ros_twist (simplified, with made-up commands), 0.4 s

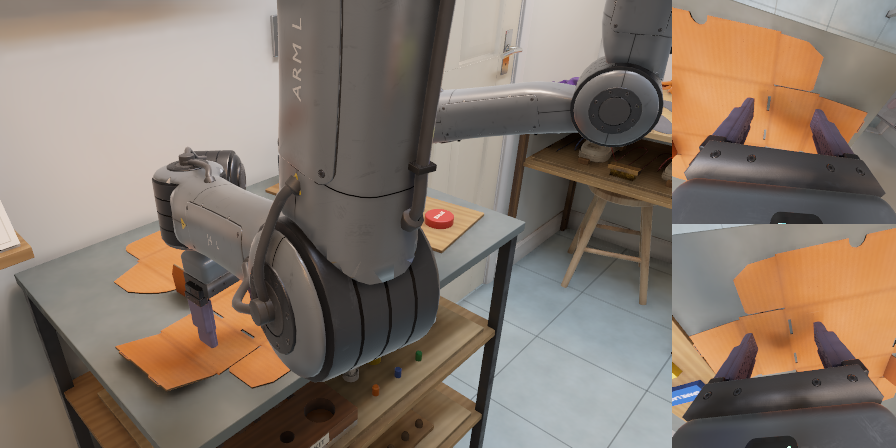R 369 -119 53, 1 5 -100, 0 100 5, 80. L 367 114 53, 0 -4 -100, 1 100 -4, 80. Base. Camera -131 468 522, 58 -66 -48, -76 -65 -2

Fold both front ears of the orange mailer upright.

right_twist: {linear: {x: -0.133, y: -0.029, z: -0.007}, angular: {x: -0.01, y: 0.02, z: 0.02}}
right_gripper: {position: 0.080}
left_twist: {linear: {x: -0.131, y: 0.029, z: -0.004}, angular: {x: 0.02, y: 0.00, z: 0.00}}
left_gripper: {position: 0.080}
cmd_vel: {linear: {x: 0.000, y: 0.000}, angular: {z: 0.000}}
